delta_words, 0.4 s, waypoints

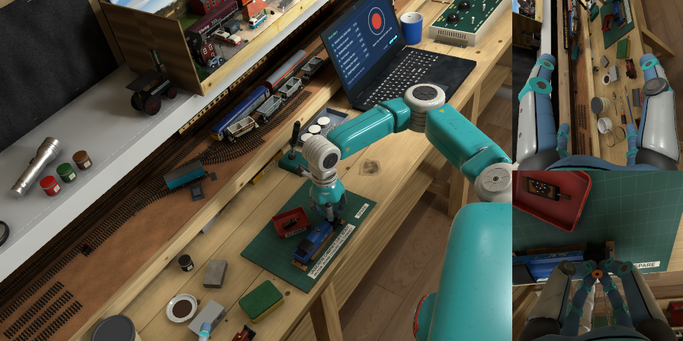R -13 1021 868, 0 100 -1, 100 0 -3, 7, tips 0 -11 123, 10 0 123, 0 10 123, -10 0 123. L -245 742 349, -7 52 85, 93 34 -14, 126, tips 0 73 123, 73 0 123, 0 -73 123, -73 0 123. Base. Camera 1090, -14 68 72, 98 20 0

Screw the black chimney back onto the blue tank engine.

R right 0 cw 34 close 7t500510495i488498493m500488494r512498493 L right 0 B500500500
